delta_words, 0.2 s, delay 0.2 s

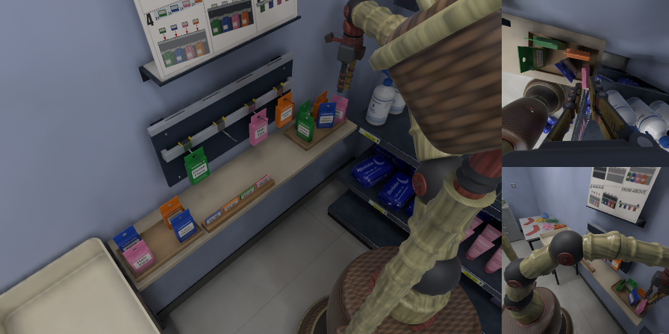R 309 762 1016, 0 100 0, 55 0 84, 15. Base. Camera 935, -3 77 64, 100 3 0

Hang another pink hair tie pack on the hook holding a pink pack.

R right 2 down 16 away 1 cw 1 B500500500
